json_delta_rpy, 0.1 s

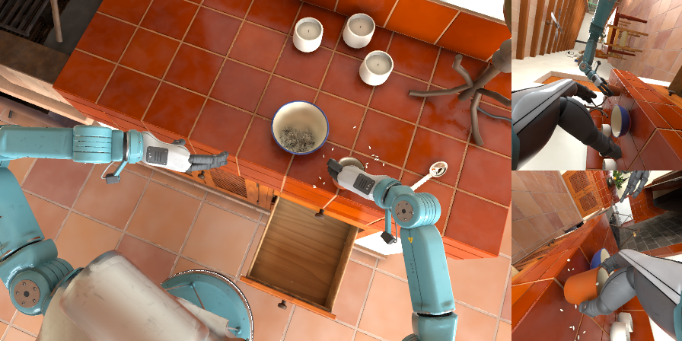R 600 -275 957, 42 7 -90, 6 99 11, 64, tips 15 10 125, 21 92 128, 4 86 126. L 497 55 1068, 59 -31 -74, 10 94 -32, 96, tips 15 12 123, 21 -106 124, 4 -106 125. Camera 305 -156 1857, 24 10 -97, 37 -93 -1

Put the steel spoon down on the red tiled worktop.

{"right": {"position": {"x": -0.8, "y": 1.2, "z": -1.9}, "grip": 0.51}, "left": {"position": {"x": -0.9, "y": -22.0, "z": -4.9}, "rotation": {"roll": 1.1, "pitch": -2.6, "yaw": -1.3}}}
